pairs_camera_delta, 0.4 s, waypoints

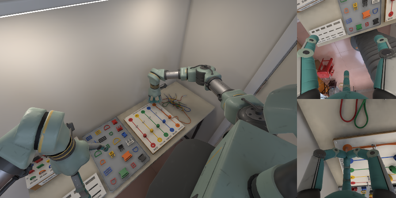R 41 21 988, 0 68 73, 3 73 -68, 0, tips 0 -9 132, 8 4 132, -6 5 131. L -204 223 433, 1 69 73, 62 -57 54, 142, tips 0 82 147, 71 -41 147, -71 -41 147. Base. Camera 1537, -1 -69 -73

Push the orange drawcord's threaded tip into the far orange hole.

R: position x=+1 y=+6 z=+6 rotation rx=-0.1 ry=+0.1 rz=-0.1 grip=-1 thumb thumb_x=+0 thumb_y=+2 thumb_z=-1 index index_x=-2 index_y=-1 index_z=-2 middle middle_x=+1 middle_y=-2 middle_z=+0 | L: position x=+0 y=+0 z=+0 | base forward=+0 left=+0 turn_left=+0.0
